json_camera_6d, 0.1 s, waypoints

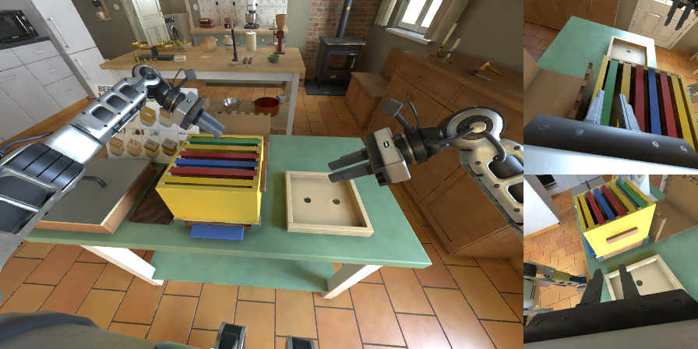R 167 -8 398, -75 31 59, 25 -69 68, 29. L -132 -136 533, 77 48 43, -5 71 -70, 24. Base. Head 9 46. Camera 514, 0 -69 -72
{"right": {"position": [0.167, -0.008, 0.398], "rotation": [-0.615, -0.653, -0.443, 0.248, -0.693, 0.677], "gripper": 0.029}, "left": {"position": [-0.132, -0.136, 0.533], "rotation": [0.640, -0.513, -0.572, -0.052, 0.714, -0.698], "gripper": 0.024}, "base": [0.000, 0.000, 0.000], "head": [0.156, 0.802]}

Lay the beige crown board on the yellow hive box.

{"right": {"position": [0.190, 0.071, 0.451], "rotation": [-0.615, -0.630, -0.474, 0.197, -0.705, 0.681], "gripper": 0.029}, "left": {"position": [-0.217, -0.133, 0.507], "rotation": [0.607, -0.567, -0.557, 0.027, 0.715, -0.698], "gripper": 0.024}, "base": [0.000, 0.000, 0.000], "head": [0.153, 0.802]}
